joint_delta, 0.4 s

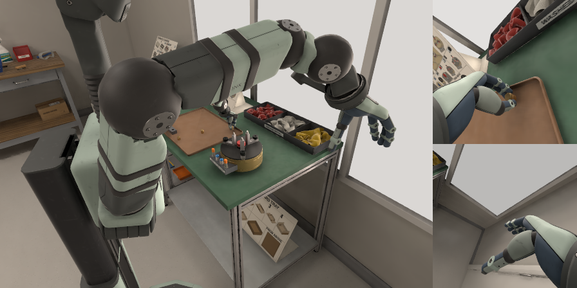R joints 168 24 26 92 45 -36 -29, 525 -248 458, 0 0 -100, 100 0 0, 81, tips 13 -10 103, 18 89 104, 3 89 105, -11 90 102. L joints 105 41 -12 60 3 -4 7, 512 634 27, 0 0 -100, -64 -77 0, 10, tips 13 -27 104, 19 -50 105, 6 -49 105, -8 -34 51. Torso joints 797. Base. Camera 181 -625 762, 16 83 -54, 97 -23 -7

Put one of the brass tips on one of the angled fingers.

R500501500500500500500500 L591487463579519509487490t500490497i500505498m499505498r500499497 B500500500
